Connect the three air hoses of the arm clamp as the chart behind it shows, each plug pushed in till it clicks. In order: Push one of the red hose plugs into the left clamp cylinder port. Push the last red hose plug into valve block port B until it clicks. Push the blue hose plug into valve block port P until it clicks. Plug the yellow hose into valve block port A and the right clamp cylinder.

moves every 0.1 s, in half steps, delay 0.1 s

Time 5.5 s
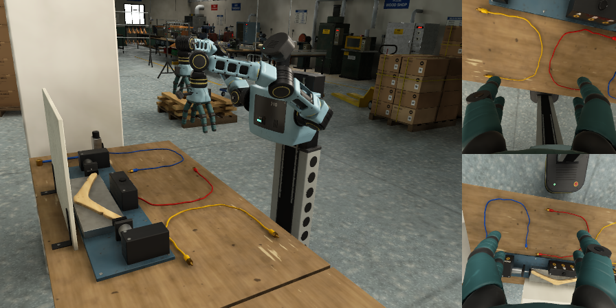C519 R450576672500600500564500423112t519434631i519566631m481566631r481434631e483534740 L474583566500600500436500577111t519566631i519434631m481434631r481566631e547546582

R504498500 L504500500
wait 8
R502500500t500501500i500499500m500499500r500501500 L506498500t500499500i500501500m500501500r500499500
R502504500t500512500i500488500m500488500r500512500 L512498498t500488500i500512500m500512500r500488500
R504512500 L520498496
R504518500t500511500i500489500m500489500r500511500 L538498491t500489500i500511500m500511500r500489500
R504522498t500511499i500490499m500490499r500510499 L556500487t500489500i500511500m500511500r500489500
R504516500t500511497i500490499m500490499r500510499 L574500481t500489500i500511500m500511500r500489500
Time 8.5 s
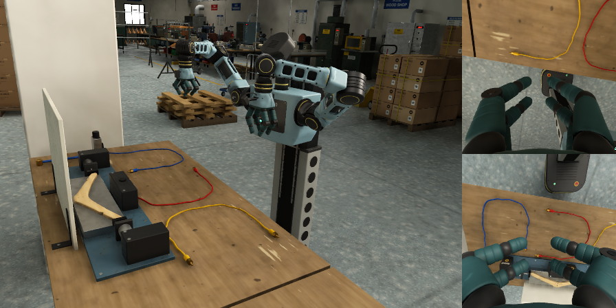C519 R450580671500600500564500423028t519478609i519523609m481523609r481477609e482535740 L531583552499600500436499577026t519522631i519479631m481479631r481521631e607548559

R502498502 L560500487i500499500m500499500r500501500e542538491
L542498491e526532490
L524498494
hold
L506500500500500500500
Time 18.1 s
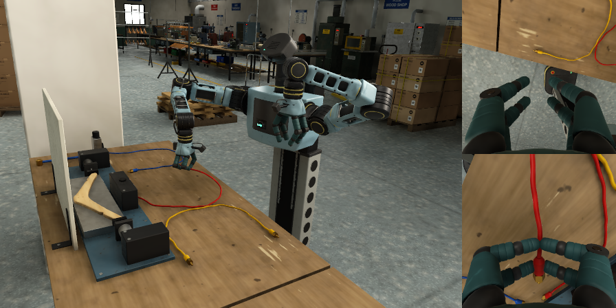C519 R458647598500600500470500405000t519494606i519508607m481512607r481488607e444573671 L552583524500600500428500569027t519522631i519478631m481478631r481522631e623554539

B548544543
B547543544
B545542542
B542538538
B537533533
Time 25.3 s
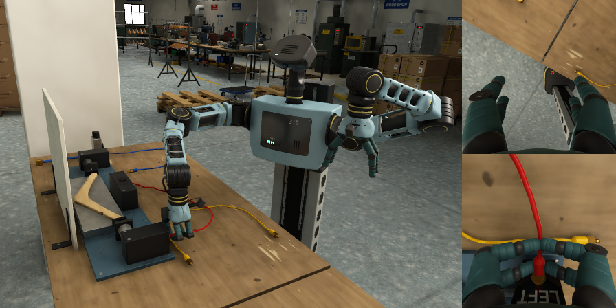C519 R463661500498600499552500415000t519495606i519507607m481512607r481488607e455584574 L583583478500600500415500552111t519564632i519436632m481436632r481564632e648554508

hold
Lt500501500
Rt500507493i500485485m500483485r500517485
Rt500494500i500501497m500497497r500504497
Rt500484503i500513502m500508502r500492502
Rt500483504i500516503m500510503r500490503
Rt500487503i500516502m500510502r500489502
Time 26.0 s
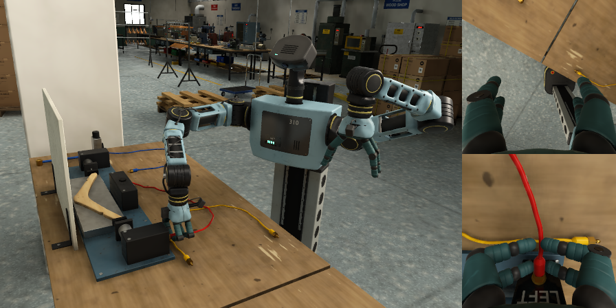C519 R463661501498600499552500415016t519482608i519514607m481518608r481483608e455584574 L582583478500600500415500552111t519566631i519434631m481434631r481566631e648554508

Rt500495501i500514502r500494501
Rt500499500i500504501m500502500r500499500
R500496502t500501500i500499500
R500488502i500497500m500499500
R498474502m500499500
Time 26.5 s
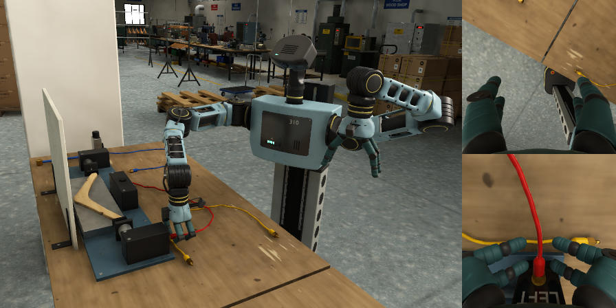C519 R464660500498600499552500415030t519478609i519523609m481523609r481478609e455584574 L583583478500600500415500552111t519566631i519434631m481434631r481566631e648554508

R498452506e498472502
R494432512500502500500
R483430532500508500500
R469440557500516500500
R450462593500524500500
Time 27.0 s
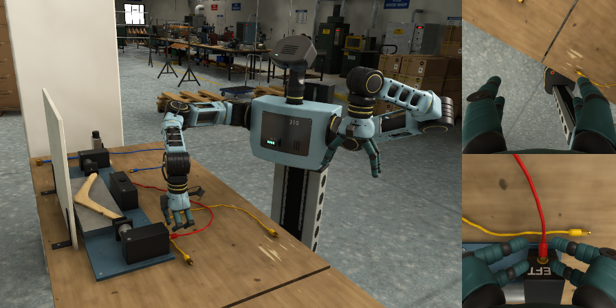C519 R461649504498600499549500413028t519478609i519522609m481522609r481478609e452577579 L583583477500600500415500552111t519566631i519434631m481434631r481566631e648554508

R432480623500532498500
R421492645502538498500e448490635
R415496655502542498500
R415500659502542498500
R415500661502542498500
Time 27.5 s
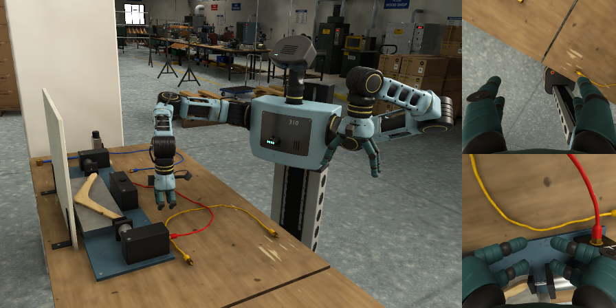C519 R445646531498600499526499403028t519478609i519522609m481522609r481478609e441576607 L582583478500600500415500552111t519566631i519434631m481434631r481566631e648554508

R415500661502542498500
R415502663502544500500
R415502663504544500500
R413502662504544500500
R413500660502542500500
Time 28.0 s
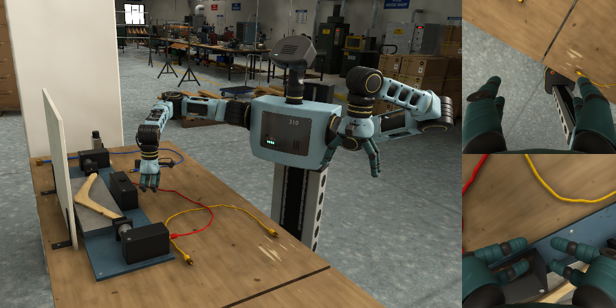C519 R426646566499600499493499400028t519478609i519522609m481522609r481478609e443582638 L582583478500600500415500552111t519566631i519434631m481434631r481566631e648554508

R413500660502542500500
R413500662502544500500
R415502663502544500500e553532581
R415502663502544500500e549534567
R415506661502542500500e541530551
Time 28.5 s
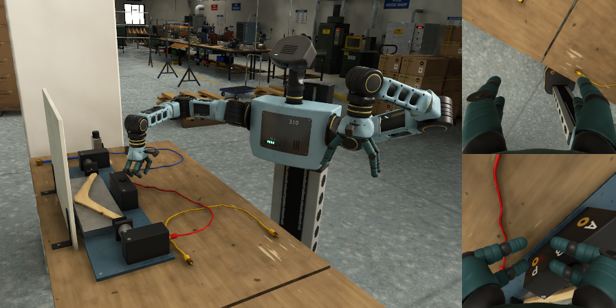C519 R409646594499600499467499406028t519478609i519522609m481522609r481478609e453589658 L582583478500600500415500552111t519566631i519434631m481434631r481566631e648554508

R421518653502540498500e531520537
R428530639502536500500e520514522
R444544611502530500500
R459550581502522502500
R477546550
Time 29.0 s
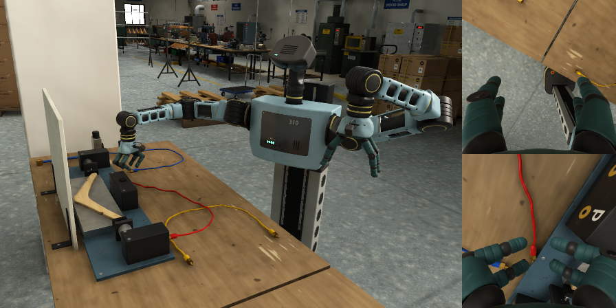C519 R395653619501600499446500416028t519478609i519522609m481522609r481478609e457592663 L582583478500600500415500552111t519566631i519434631m481434631r481566631e648554508

R488534526
R496520510502502502500
R500508504
R502502502
hold
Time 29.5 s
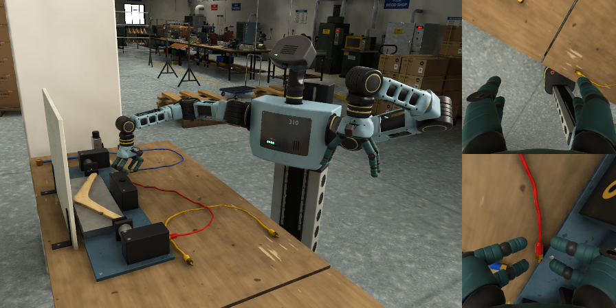C519 R393657622500600500444500417028t519478609i519522609m481522609r481478609e457592663 L582583478500600500415500552111t519566631i519434631m481434631r481566631e648554508

hold
hold
hold
R504498500
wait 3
R498516502t500504500i500497500m500496500r500504500
R496534504t500505497i500493496m500493496r500507496
R492546506t500503500i500497500m500497500r500503500
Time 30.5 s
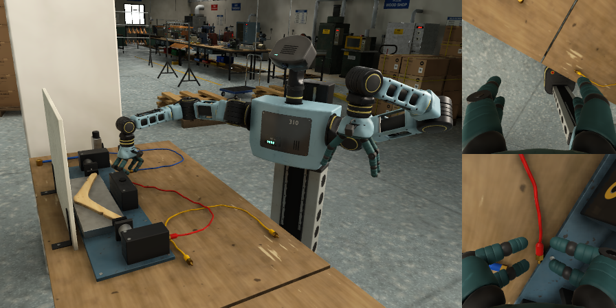C519 R393660622500600500444500417023t519481609i519520608m481519608r481481608e457591662 L582583478500600500415500552111t519566631i519434631m481434631r481566631e648554508

R492548508500502500500t500506497i500491495m500491495r500509495
R496540506t500500501i500500501m500500501r500500501
R500530506i500502502m500502502r500498502
R506516508500506502500t500497502
R512506514500512502500
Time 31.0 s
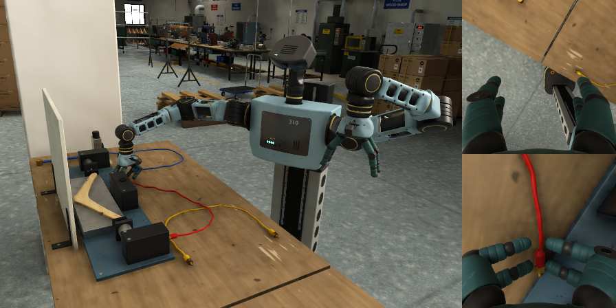C519 R392667623500600500443500418019t519482609i519517608m481518608r481483608e455591660 L582583478500600500415500552111t519566631i519434631m481434631r481566631e648554508

R520502520500518500500e518514518
R524500524500520500500
R522500522500518500500
R518500518500514500500t500505500i500495500r500505500
R510504510
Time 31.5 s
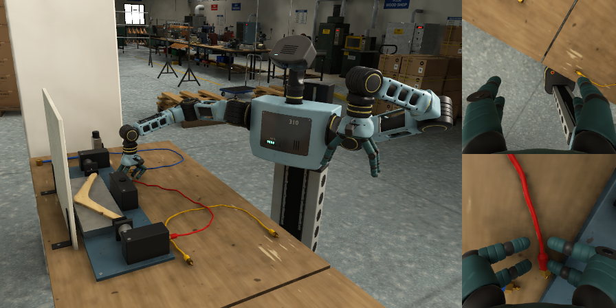C519 R395668627500600500433500425019t519482609i519518609m481519609r481482609e459593665 L582583478500600500415500552111t519566631i519434631m481434631r481566631e648554508

R506510506t500505500i500495500r500505500
R504516502t500505500i500495500r500505500
R502516502t500505500i500495500r500505500
Rt500505500i500495500r500505500
Rt500505500i500495500r500499500
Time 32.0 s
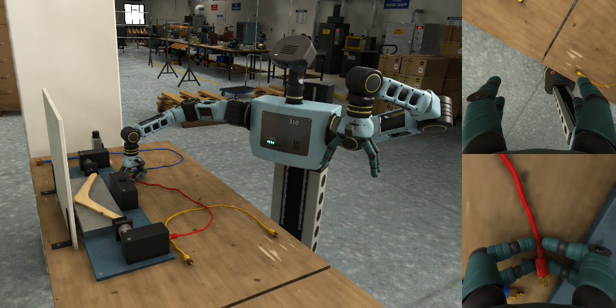C519 R396670628500600500432500427003t519491609i519510609m481519609r481489609e459593665 L582583478500600500415500552111t519566631i519434631m481434631r481566631e648554508

Rt500505500i500495500r500499500
Rt500502500i500499500r500501500
Rt500507494i500489491m500488492r500513491
Rt500513487i500480480m500478482r500522480
Rt500517482i500475471m500474473r500525472
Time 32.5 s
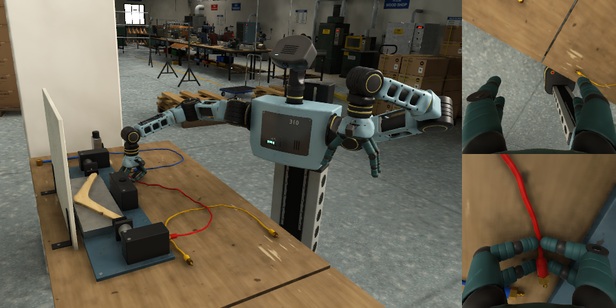C519 R396670628500600500432500427000t519493608i519509608m481517608r481491608e459593665 L582583478500600500415500552111t519566631i519434631m481434631r481566631e648554508

Rm500475475
R502502502i500477474
Rr500523474
R502496500
R502486502
R504464498500498500500
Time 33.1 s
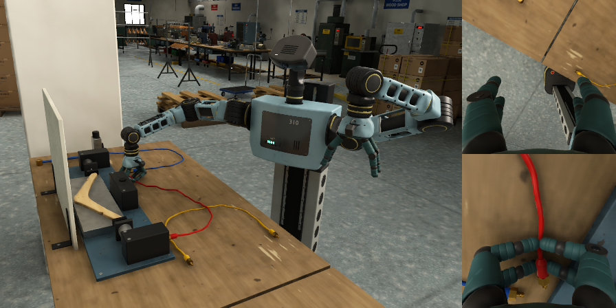C519 R396670628500600500432500426000t519494608i519508608m481516607r481491608e459593665 L582583478500600500415500552111t519566631i519434631m481434631r481566631e648554508

R508436492500494500500t500515484
R522412476500478500500
R539396455498456498500
R561400427498430498500e510502508
R582418399498404496500
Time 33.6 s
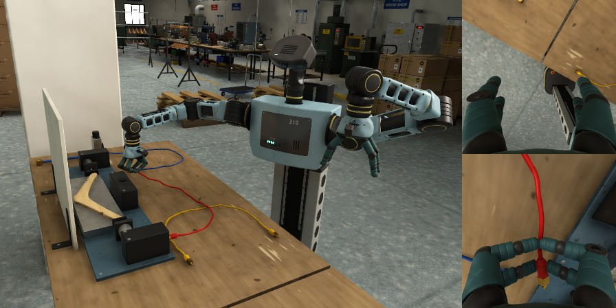C519 R401654622500600500448500414000t519494608i519508608m481516607r481491608e462593668 L582583478500600500415500552111t519566631i519434631m481434631r481566631e648554508

R596454382500388496500
R604494372500378494500
R600526380500384494500e467488469
R588548396500398494500m500476476
R565552421498424496500
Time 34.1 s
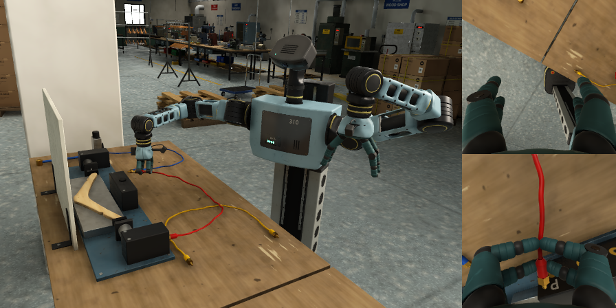C519 R420652598502600502523501403000t519494608i519507608m481516607r481491608e457591663 L582583478500600500415500552111t519566631i519434631m481434631r481566631e648554508

R539546447498450496500
R515536468498472498500
R496524480
R490516488
hold
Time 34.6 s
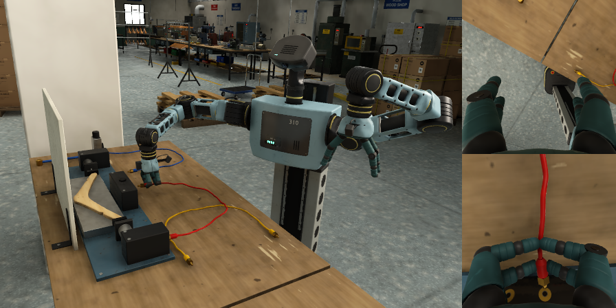C519 R423660591503600502544500410000t519494608i519507608m481516607r481491608e453589658 L582583478500600500415500552111t519566631i519434631m481434631r481566631e648554508

hold
R500500500
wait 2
R490496494502504492500
R482496490506508486500
R476496486
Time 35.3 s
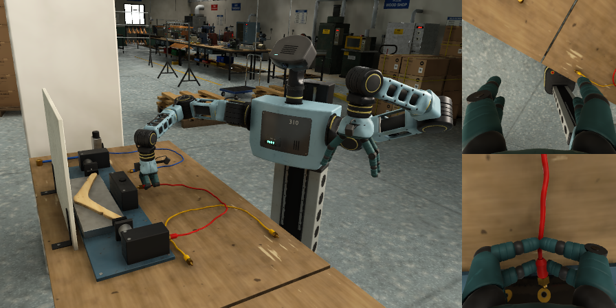C519 R422660590505600502543500410000t519494607i519507608m481516607r481491608e451588655 L582583478500600500415500552111t519566631i519434631m481434631r481566631e648554508

R478498488
R484498490
R488496494
R492496494
R492498496
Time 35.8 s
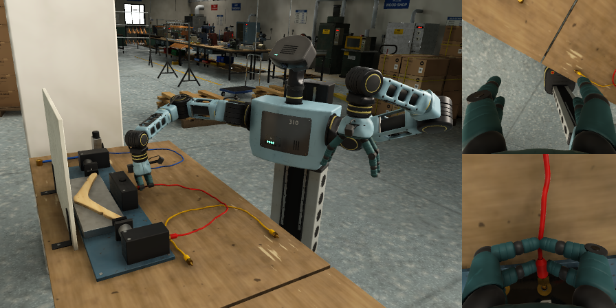C519 R418660587510599505541500409000t519494607i519507608m481516607r481491608e448587650 L582583478500600500415500552111t519566631i519434631m481434631r481566631e648554508

hold
hold
hold
R490498494
R484498490
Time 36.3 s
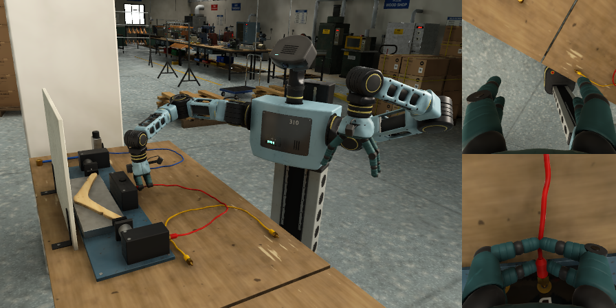C519 R418660587510599505541500409000t519494607i519507608m481516607r481491608e448586650 L582583478500600500415500552111t519566631i519434631m481434631r481566631e648554508

R478500488
R476500486
R474500486r500524473
R472500484
R472502486
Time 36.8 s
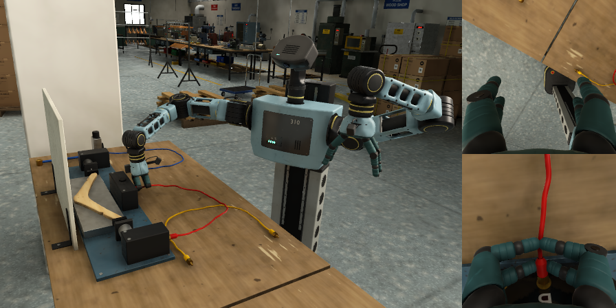C519 R416660586509599505541500409000t519494607i519507607m481516607r481491608e446586647 L583583478499600500415500552111t519566631i519434631m481434631r481566631e648554508

R478502490
hold
hold
hold
R488502494
R496500498
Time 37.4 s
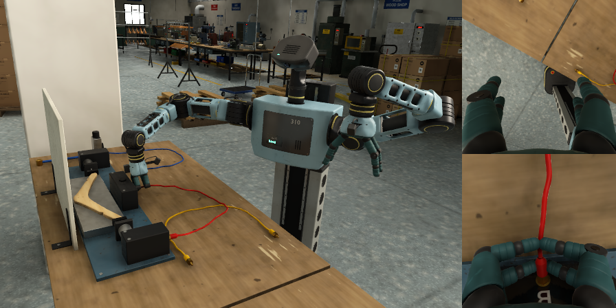C519 R415660586508600504541500409000t519494607i519507607m481516607r481491608e446586647 L584583478499600500415499552111t519566631i519434631m481434631r481566631e648554508

R500500502
R504498502
R506498502
hold
R504498502
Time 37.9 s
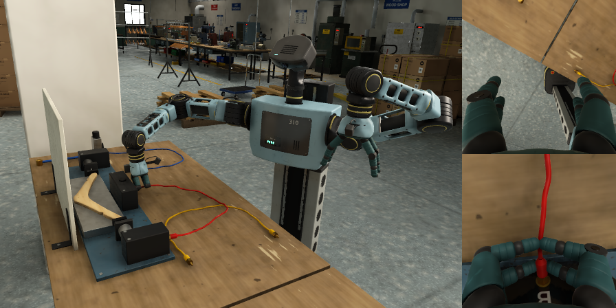C519 R416660586509599504541500409000t519494607i519507607m481516607r481491608e447586648 L582583478500600500415500552111t519566631i519434631m481434631r481566631e648554508

R504498502500500498500
hold
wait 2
R504500502t500513487i500480478m500478479r500522477
Rt500503495i500491490m500487490r500510489
Rt500489500i500508499m500500499r500494498
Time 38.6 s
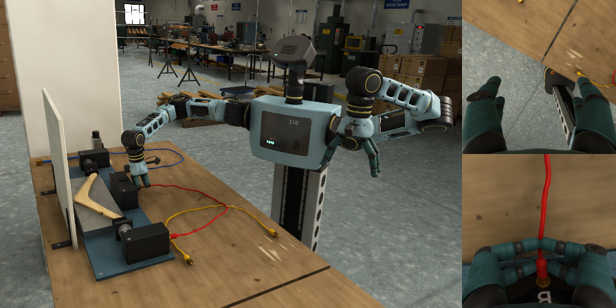C519 R416660586510599504541500409000t519494607i519507607m481516607r481491608e447586648 L582583478500600500415500552111t519566631i519434631m481434631r481566631e648554508

Rt500484502i500515502m500506502r500487501
Rt500483503i500516502m500507502r500487501
Rt500491502i500515502m500507502r500490502
Rt500498500i500507501m500503501r500496501
R500498500t500501500i500501500m500501500
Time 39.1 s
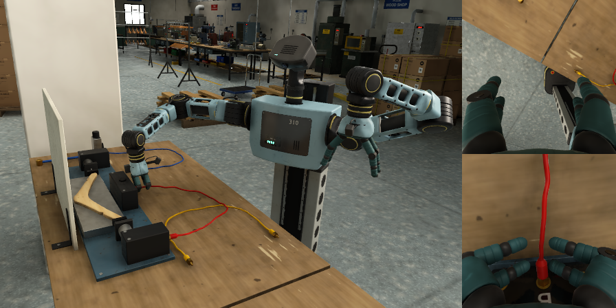C519 R416660586510599504541500409031t519477609i519524609m481522609r481478609e447586649 L582583478500600500415500552111t519566631i519434631m481434631r481566631e648554508

R500492500i500498500m500499500r500501500
R500482500
R500462502i500498500
R500440506
R496432522500498500500
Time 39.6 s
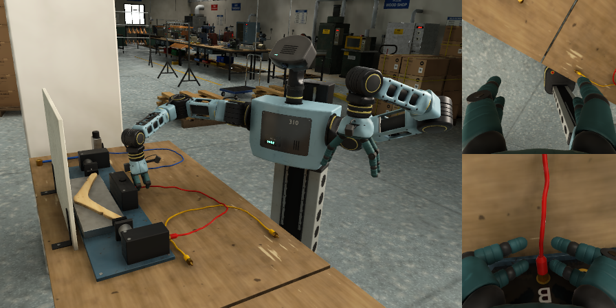C519 R416656586510599504541500409028t519478609i519522609m481522609r481478609e448586650 L582583478500600500415500552111t519566631i519434631m481434631r481566631e648554508

R491438544500496502500
R481456578500492504500
R472476614498488504500e549530565
R464490639498486506500e559536571
R461498655498484506500e565538569
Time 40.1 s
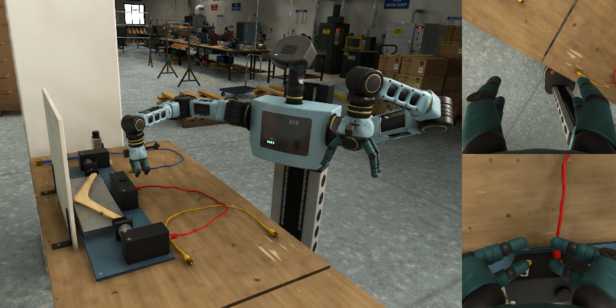C519 R412646599508600503545500411028t519478609i519522609m481522609r481478609e455590660 L582583478500600500415500552111t519566631i519434631m481434631r481566631e648554508

R459502663498484506500e567530563
R459502667498482506500e561524553
R457510667498482506500e555518543
R459522667498482508500e543514533
R461536655498484508500e536510525
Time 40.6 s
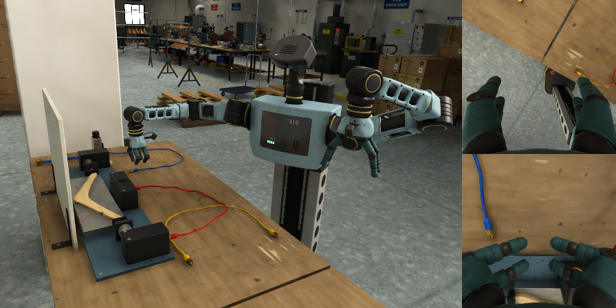C519 R402647631504600501555498417028t519478609i519522609m481522609r481478609e467595671 L582583478500600500415500552111t519566631i519434631m481434631r481566631e648554508

R466550637500486506500e524510514
R474550606500490506500
R483542572
R491526542502496504500
R498514520
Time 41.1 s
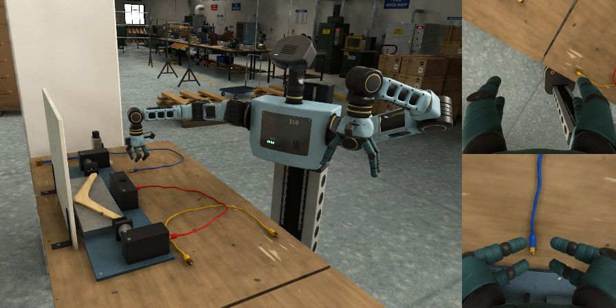C519 R396656654501600499562499421028t519478609i519522609m481522609r481478609e469597673 L582583478500600500415500552111t519566631i519434631m481434631r481566631e648554508

hold
hold
hold
hold
R502516500500502500500
R502534500500504500500
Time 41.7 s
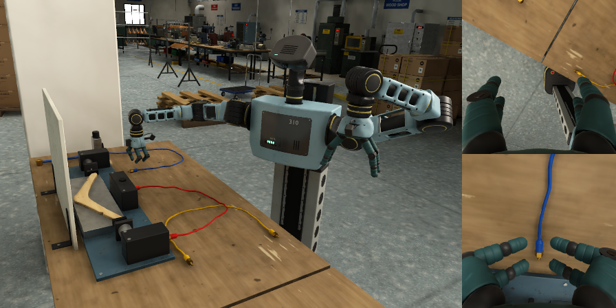C519 R395658656500600500562500422028t519478609i519522609m481522609r481478609e470597673 L582583478500600500415500552111t519566631i519434631m481434631r481566631e648554508

R502550498
R504554498500504500500t500505500i500495500m500495500r500505500
R504548498
R504538500t500505500m500495500r500505500
R502528500t500505500i500495500m500495500r500505500
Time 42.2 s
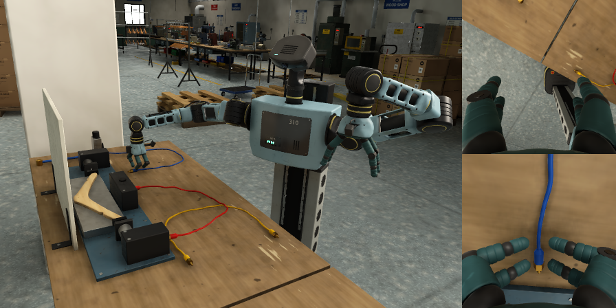C519 R395667655500600500560500420020t519482609i519518609m481518609r481482609e468598672 L582583478500600500415500552111t519566631i519434631m481434631r481566631e648554508

R502522502t500505500i500495500m500495500r500505500
Rt500505500m500495500r500505500
Rt500505500i500495500m500499500r500500501
Rt500505500i500495500m500501500r500499500
R502506502t500505500i500495500m500501500
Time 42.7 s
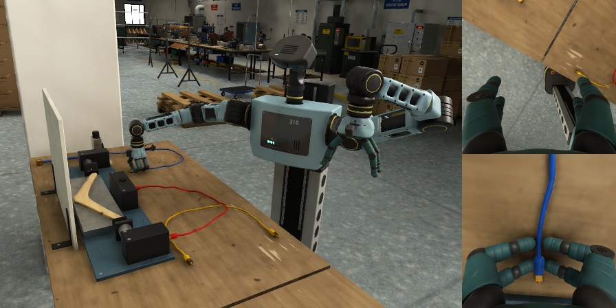C519 R395670655500600500560500420006t519490609i519512609m481514609r481485609e468598672 L583583478500600500415500552111t519566631i519434631m481434631r481566631e648554508

Rt500505500i500495500
Rt500505500i500495500
Rt500503497i500495496m500495497r500505497
Rt500510491i500484487m500483488r500517488
Rt500515484i500477475m500476477r500524477
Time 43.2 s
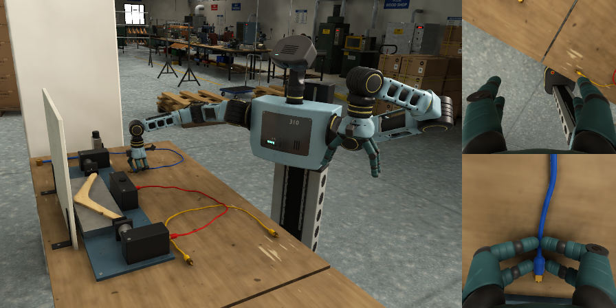C519 R396670655500600500560500420000t519493609i519509609m481514608r481486608e468598671 L583583478500600500415500552111t519566631i519434631m481434631r481566631e648554508

Rt500517483i500476473m500476475r500524475
hold
hold
R502492502i500478475
R502478502t500515485
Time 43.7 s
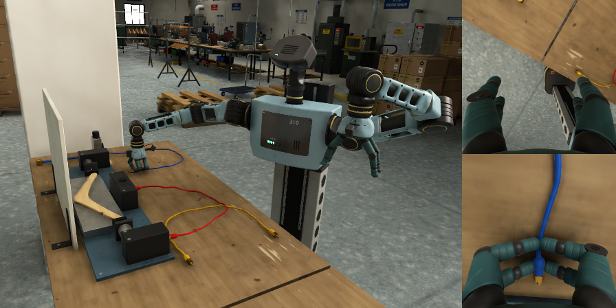C519 R396671655500600500560500420000t519494607i519507608m481512607r481488607e468598672 L582583478500600500415500552111t519566631i519434631m481434631r481566631e648554508

R504450496e512496508
R508422486500502500500e514494510
R517402464e514494510
R527394438498504500500
R540406407498506500500
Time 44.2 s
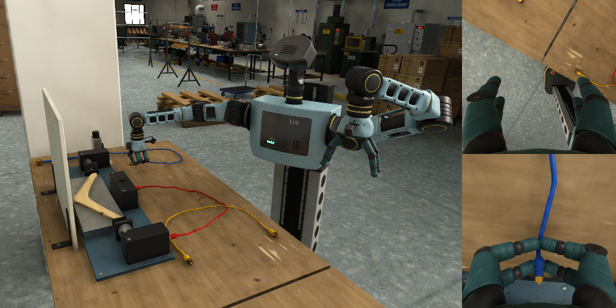C519 R397656651500600500559500420000t519494607i519507608m481512607r481488607e471597674 L582583478500600500415500552111t519566631i519434631m481434631r481566631e648554508

R548426383498506502500
R556456365500506500500
R561482359500506500500e480496488
R561510357498506500500e472498482
R558532361498508500500e464496475
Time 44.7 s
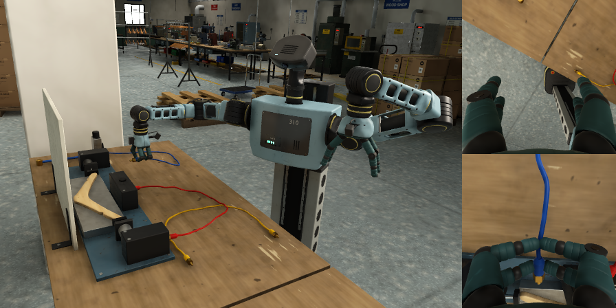C519 R408648625498600500556501417000t519494607i519507608m481512607r481488607e469595673 L582583478500600500415500552111t519566631i519434631m481434631r481566631e648554508

R552548377e462494473
R542556399496506500500e463492471
R527550428e470496475
R511540454
R497528472
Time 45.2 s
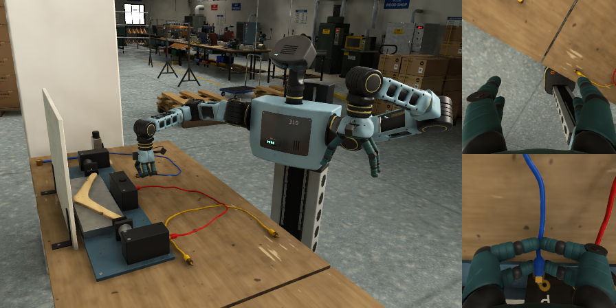C519 R415658606498600499553500415000t519494607i519507608m481512607r481488607e462594667 L582583478500600500415500552111t519566631i519434631m481434631r481566631e648554508

R488520484
R490512490
R494504496500500500500
hold
hold
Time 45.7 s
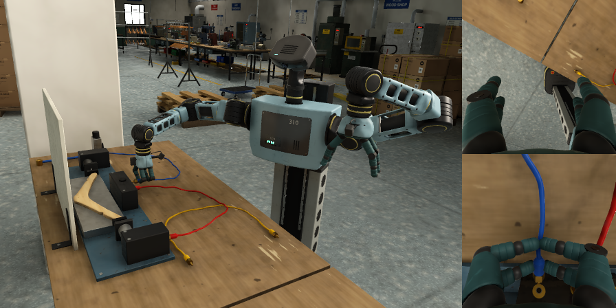C519 R414660603498600499553500415000t519494607i519507608m481512607r481488607e459593665 L582583478500600500415500552111t519566631i519434631m481434631r481566631e648554508

hold
R492500494
R484500488
R478500486
R478500486
R480498488
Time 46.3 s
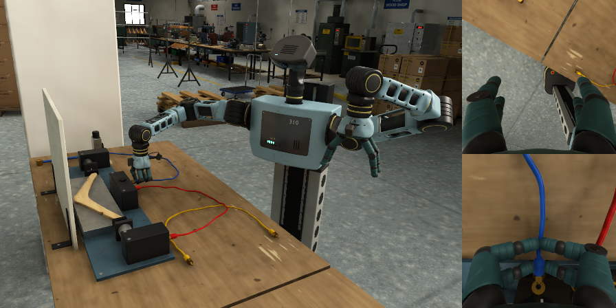C519 R410661601499600499553500415000t519494607i519507608m481512607r481488607e457592662 L582583478500600500415500552111t519566631i519434631m481434631r481566631e648554508

R482498490
R484498492
R482500490
R478500488
R476502486
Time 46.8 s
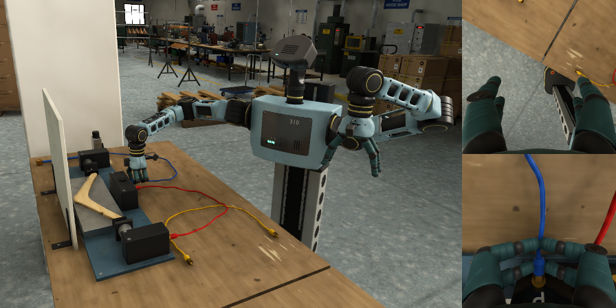C519 R408661600498600499553500415000t519494607i519507608m481512607r481488607e454591659 L583583478500600500415500552111t519566631i519434631m481434631r481566631e648554508

R474502486
R472502484
hold
hold
hold
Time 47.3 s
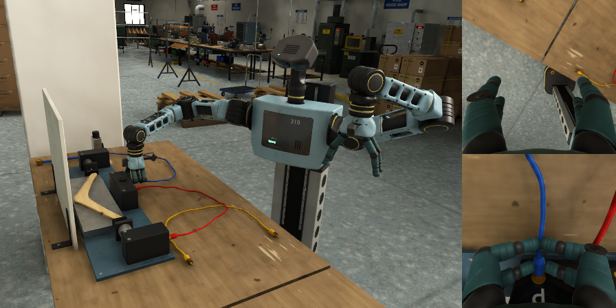C519 R406660599497600499552500415000t519494607i519507608m481512607r481488607e453590658 L584583478499600500415499552111t519566631i519434631m481434631r481566631e648554508

hold
R488502494
R496500498
R502500500
R506500502
R506500502
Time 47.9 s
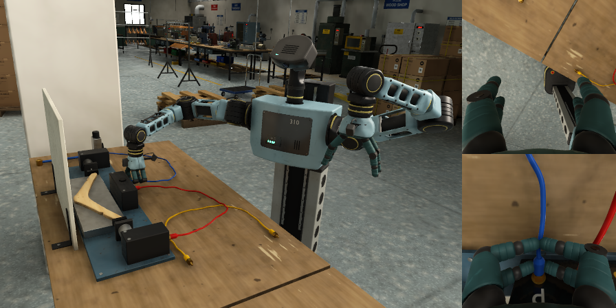C519 R407660599497600498553500415000t519494607i519507608m481512607r481488607e454590659 L583583478500600500415500552111t519566631i519434631m481434631r481566631e648554508

hold
hold
hold
Rm500477476r500523476 L504504502t500494500i500506500m500506500r500494500
R504498500t500510490i500483483m500481484r500519484 L504512502t500488500i500512500m500512500r500488500
R504488500t500497498i500499496m500496496r500505496 L502520502t500489500
